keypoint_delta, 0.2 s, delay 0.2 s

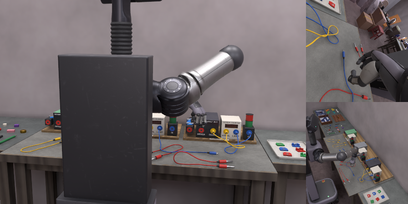R 195 358 1306, -8 99 13, 51 15 -84, 12, tips 14 22 91, 14 56 92, 5 37 62, -8 34 56. Base. Camera 469, 0 19 98, 100 -1 0

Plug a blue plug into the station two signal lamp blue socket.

R570494421515496524499500508t500499500i500500500m500500500r500500500 B500500500
